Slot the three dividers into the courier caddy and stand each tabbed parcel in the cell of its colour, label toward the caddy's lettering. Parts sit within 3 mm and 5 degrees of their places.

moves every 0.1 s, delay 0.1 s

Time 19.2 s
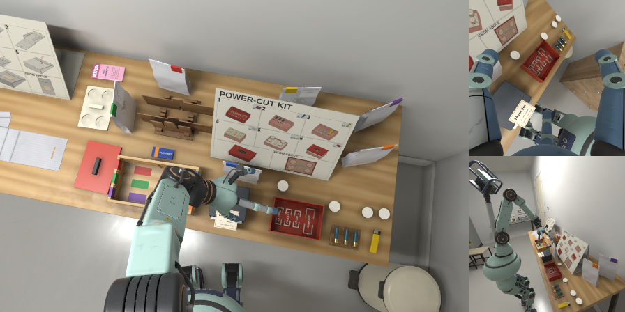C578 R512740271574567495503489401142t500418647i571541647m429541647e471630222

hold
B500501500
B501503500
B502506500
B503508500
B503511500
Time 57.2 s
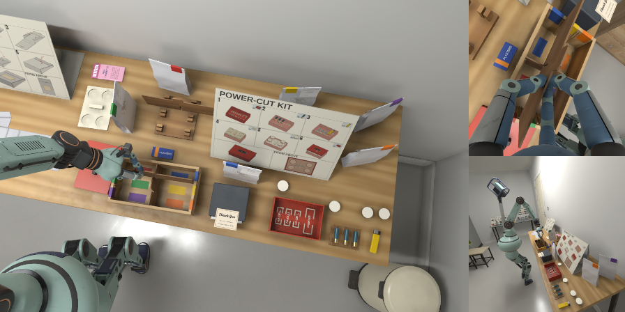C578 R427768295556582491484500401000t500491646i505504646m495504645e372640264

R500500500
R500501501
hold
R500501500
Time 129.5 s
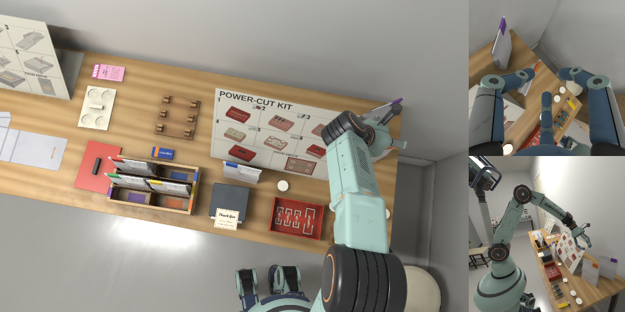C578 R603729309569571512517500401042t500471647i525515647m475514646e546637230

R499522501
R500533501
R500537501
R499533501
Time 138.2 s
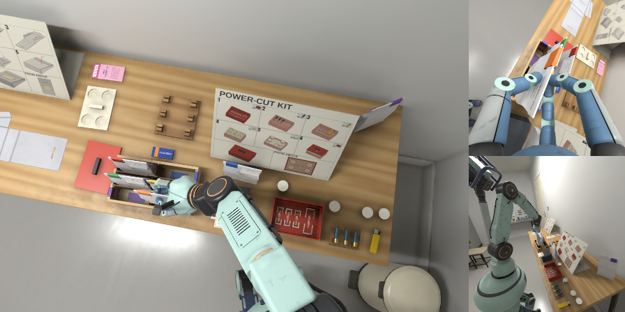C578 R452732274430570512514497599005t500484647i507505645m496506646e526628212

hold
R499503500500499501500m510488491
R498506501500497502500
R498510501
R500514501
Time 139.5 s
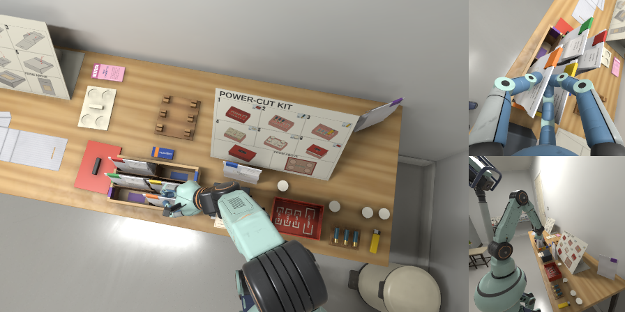C578 R452758275428569511512497599005t500484647i507505645m496505646e518639230

R500504500
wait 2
Rt500510496i492495495m508492494
Rt500503498i497498498m503497498
Rt500499500i501501500m499500500
Rt500497500i503502500m497502500
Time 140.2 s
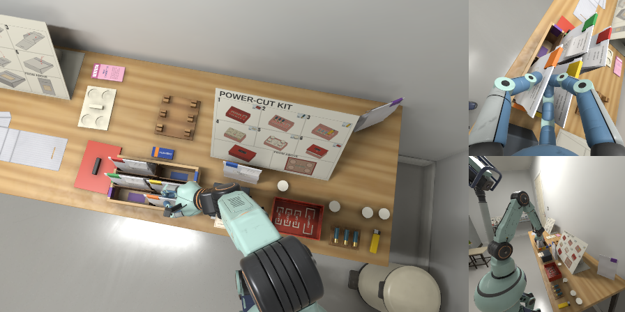C578 R452760275428569511512497599006t500483647i508505645m495506646e518641232

Rt500496500i504502500m496502500
Rt500493499i507504501m487506500
Rt500496500i507504502m488505501
Rt500501500i506503502m491503501
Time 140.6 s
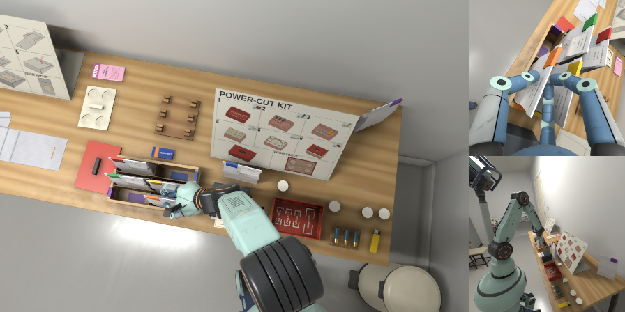C578 R451760275428569511512497599017t500478647i512508645m490508646e517641232

hold
Rt500502500
hold
Ri501500500
hold
R500498500t500495500i506503500m495502500
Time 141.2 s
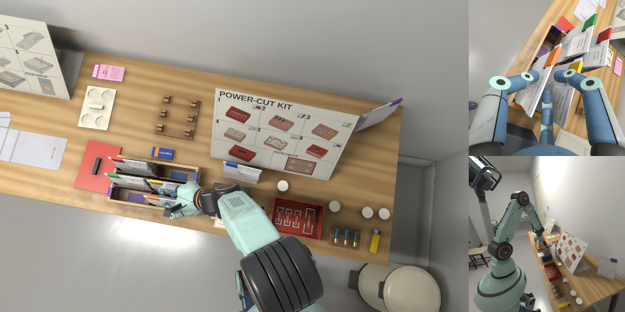C578 R451760275428569511512497599026t500479647i518511647m481511647e517641232

R500488500t500492500i507504500m493503500
R502477500
R512468504501500501500t500497500m497502500
R524467509502501502500
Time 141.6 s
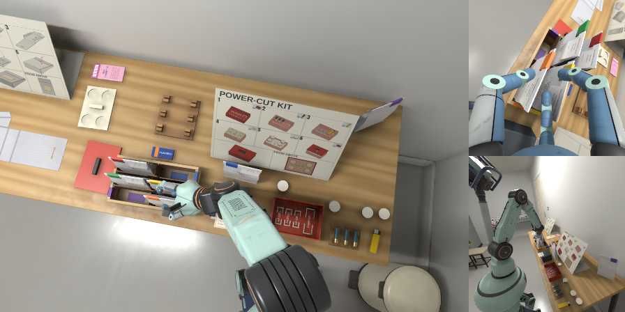C578 R452753275428569511512497599041t500471647i524514647m475514647e519638228

R536476513501503501500
R544487516500504499500
R547496518499504498500
R548500518498504498500
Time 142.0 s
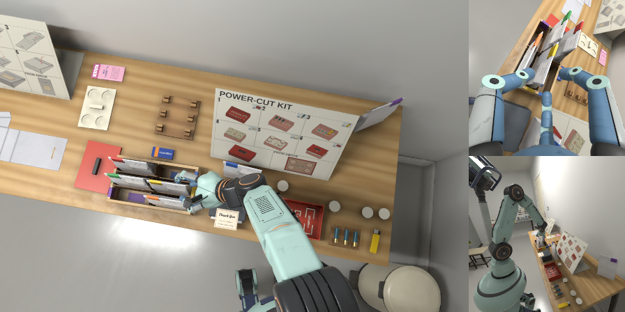C578 R469744281429568515516495599042t500471647i525515647m475514647e528632222

R548501518498504498500
R548501518499504497500
R548501519499504497500
R548501518499503498500
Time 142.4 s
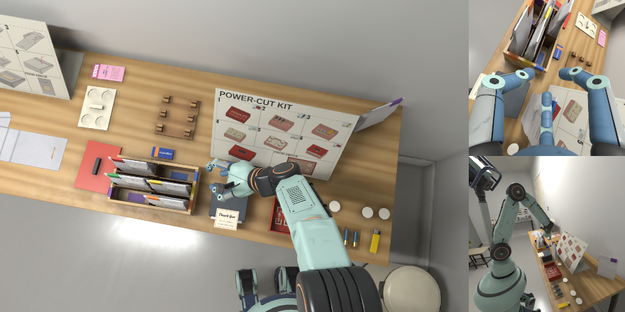C578 R490745288432571517522497598042t500471647i525515647m475514647e536632223

R547502517499502498500
R543503516499502497500
R533507513
R522510508498500498500
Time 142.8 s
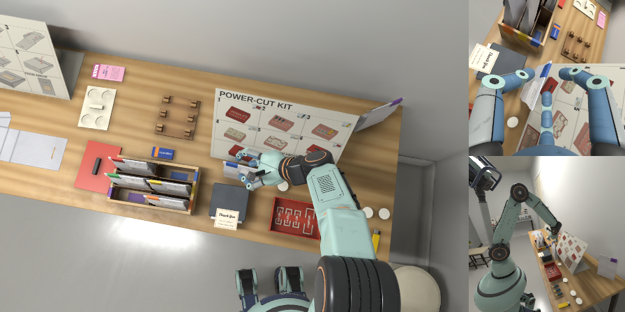C578 R510746296435573519525498597042t500471647i525515647m475514647e542634227

R510507504
hold
R500500500
R500499500
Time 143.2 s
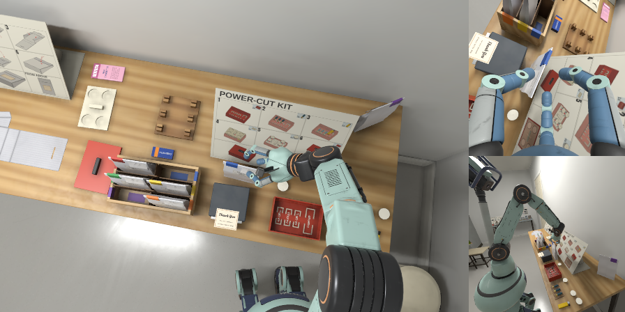C578 R514748297435574517525499597042t500471647i525515647m475514647e545637230

hold
hold
R493511502t500506500i495497500m505497500
R488521504
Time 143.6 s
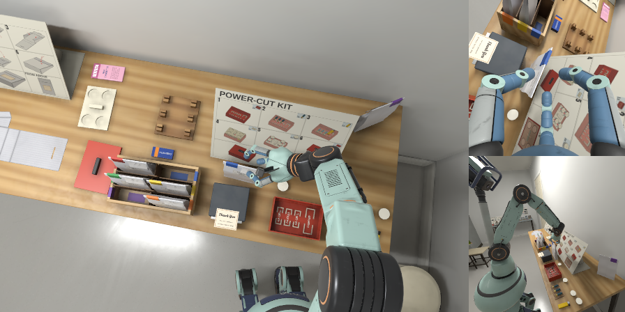C578 R514749297435574517525499597041t500471647i525515647m475514647e545637230

R489525504500501500500t500506500i495497500m505497500
R494524502t500506500i495497500m505497500
R497520500t500506500i495497500m505497500
R499513500t500506500i495497500m505497500
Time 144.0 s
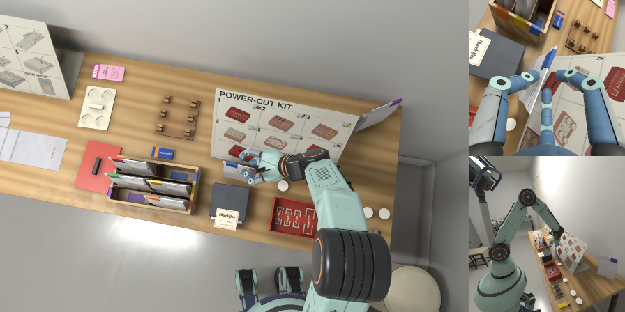C578 R510760299436574518525499597024t500481647i518510647m482510647e544643238

R500507500t500506500i495497500m505497500
Rt500506500i495497500m505497500
Rt500500499i495497500m505497500
Rt500499499i495497499m505496499
